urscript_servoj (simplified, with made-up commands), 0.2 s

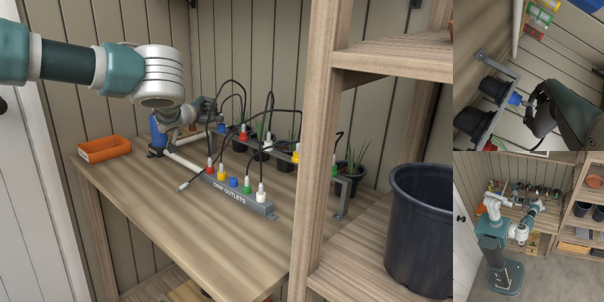R joints 76 10 -115 69 -18 -52 40, 743 50 142, 89 -41 -20, 42 91 2, 0, tips 16 39 105, 18 59 107, 6 45 62, -10 43 56, -22 42 51. Torso joints 749. Base. Camera 112 -748 480, 57 71 -41, 78 -63 -2
servoj([1.3243, 0.1669, -2.0126, 1.2003, -0.3187, -0.9089, 0.7001])
rq_move(255)
set_thumb([0.016, 0.039, 0.105])
set_index([0.018, 0.059, 0.107])
set_middle([0.006, 0.045, 0.062])
set_ring([-0.010, 0.043, 0.056])
set_little([-0.022, 0.042, 0.051])
set_torso([0.749])
set_base([0.000, 0.000, 0.0000])

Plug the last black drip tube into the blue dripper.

servoj([1.2994, 0.1647, -2.0171, 1.1753, -0.3438, -0.8994, 0.7179])
set_thumb([0.022, 0.065, 0.085])
set_index([0.026, 0.027, 0.078])
set_middle([0.006, 0.045, 0.063])
set_ring([-0.011, 0.043, 0.055])
set_little([-0.021, 0.041, 0.052])
set_base([0.000, 0.000, -0.0005])
